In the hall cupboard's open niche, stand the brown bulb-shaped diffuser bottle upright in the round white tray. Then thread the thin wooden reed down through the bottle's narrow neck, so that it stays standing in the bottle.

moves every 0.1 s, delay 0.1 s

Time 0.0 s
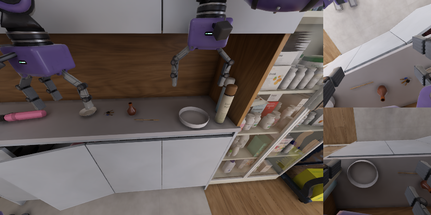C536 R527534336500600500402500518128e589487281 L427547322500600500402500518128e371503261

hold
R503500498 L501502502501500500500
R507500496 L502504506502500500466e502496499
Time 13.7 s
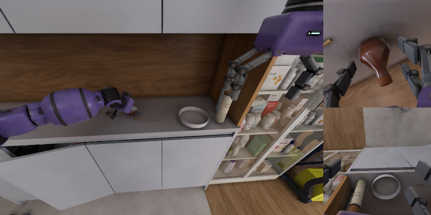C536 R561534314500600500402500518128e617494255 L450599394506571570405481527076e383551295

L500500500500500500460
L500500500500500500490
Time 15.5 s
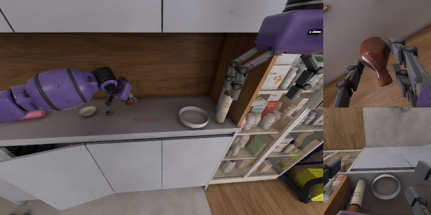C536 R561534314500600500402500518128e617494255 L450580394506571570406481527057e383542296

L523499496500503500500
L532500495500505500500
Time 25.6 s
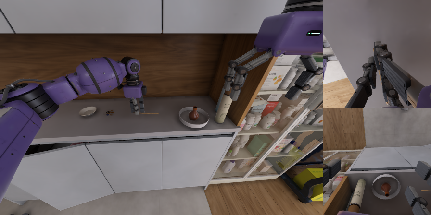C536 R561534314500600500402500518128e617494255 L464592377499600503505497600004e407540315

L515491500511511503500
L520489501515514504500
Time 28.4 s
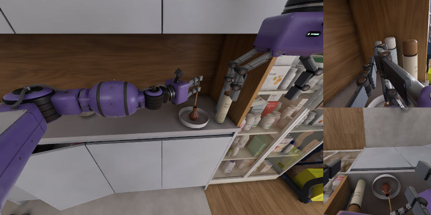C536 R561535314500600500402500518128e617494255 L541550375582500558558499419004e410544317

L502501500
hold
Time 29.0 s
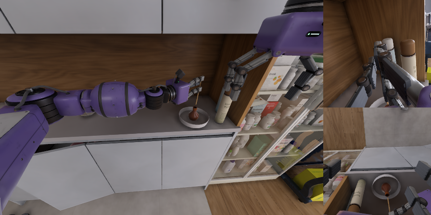C536 R561535314500600500402500518128e617494255 L542550375582500557557500418004e410545317

L500504501
L499505501
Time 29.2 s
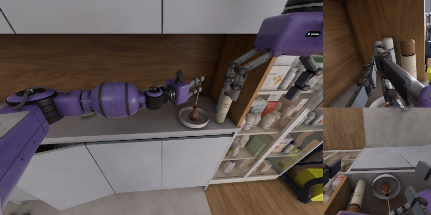C535 R561535314500600500402500518128e617494255 L542551375582500557557500418004e410546317

L499508501
L500510500
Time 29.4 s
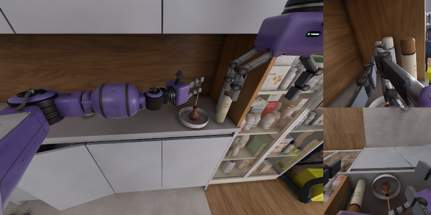C536 R561535314500600500402500518128e617494255 L541552376582500557557500418004e410547317

L500513500
L500515500
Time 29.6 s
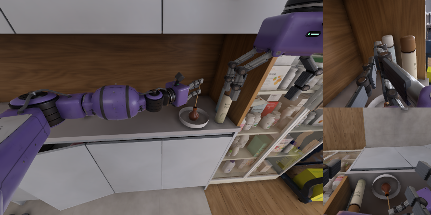C536 R561535314500600500402500518128e617494255 L541555376582500557557499418004e410549316

L500518500
L500520500
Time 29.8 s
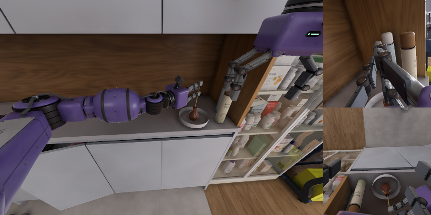C536 R561535314500600500402500518128e617494255 L541558376582500557557499418004e410553316

L500522500
L500522500
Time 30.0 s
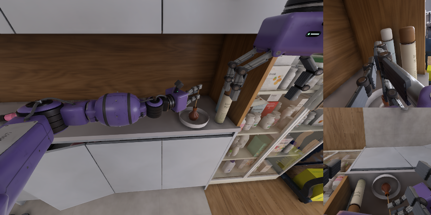C536 R561535314500600500402500518128e617494255 L541563376582500557557500418004e410557315

L500519500
L500516501
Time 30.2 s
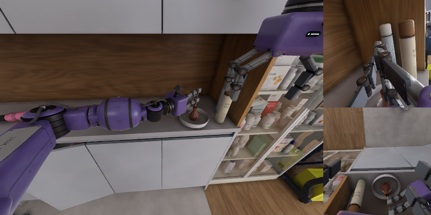C536 R561535314500600500402500518128e617494255 L541568376582500557557500418004e411561314

L500512500
L500509499
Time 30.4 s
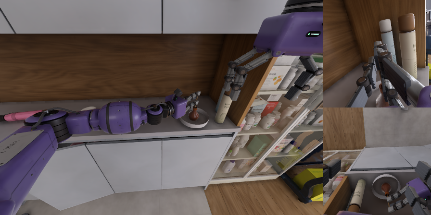C536 R561535314500600500402500518128e617494255 L541571376582500557557500418004e411564314

L500505500
hold
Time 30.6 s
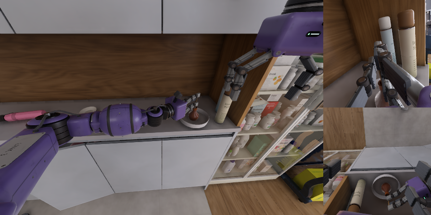C536 R561535314500600500402500518128e617494255 L541573376582500557557500418004e411565313

L500501500
hold
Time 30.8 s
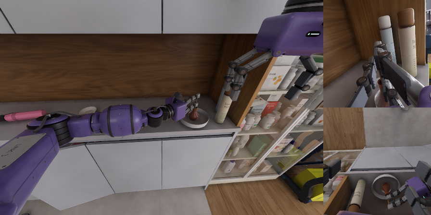C536 R561535314500600500402500518128e617494255 L541573376582500557557500418004e411565313

hold
hold
L500500500500500500534
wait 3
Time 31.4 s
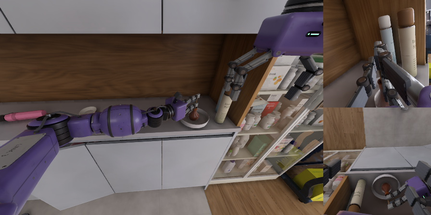C536 R561535314500600500402500518128e617494255 L541573376582500557557500418006e411565313

hold
hold
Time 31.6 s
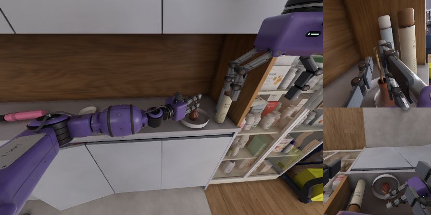C536 R561535314500600500402500518128e617494255 L541573376582500557557500418037e411565313

hold
hold
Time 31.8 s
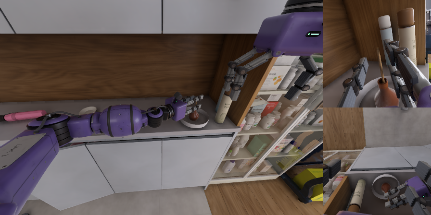C536 R561535314500600500402500518128e617494255 L541573376582500557557500418040e411565313

L498500499
L495499497
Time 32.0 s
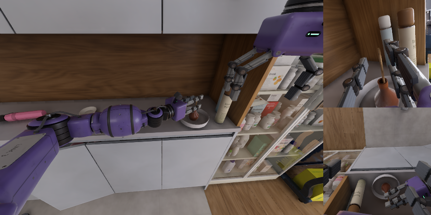C536 R561535314500600500402500518128e617494255 L541573376582500557557500418040e411565313

L489498493
L483498488
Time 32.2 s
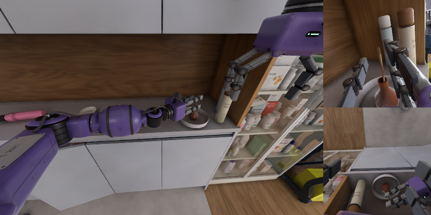C536 R561535314500600500402500518128e617494255 L540573375582500557557500418040e408565312

L477497483
L471496480
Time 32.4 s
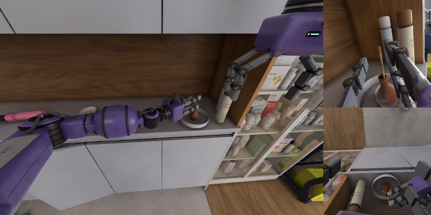C536 R561535314500600500402500518128e617494255 L535573372582500557557499418040e403564309

L471496480
L475497483e474491484
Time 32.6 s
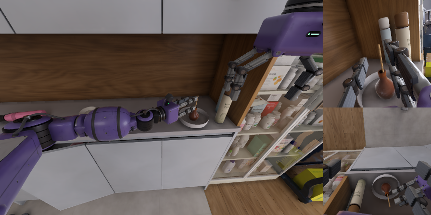C536 R561535314500600500402500518128e617494255 L529572367582500557557499418040e397562305

L481498487
L488499491
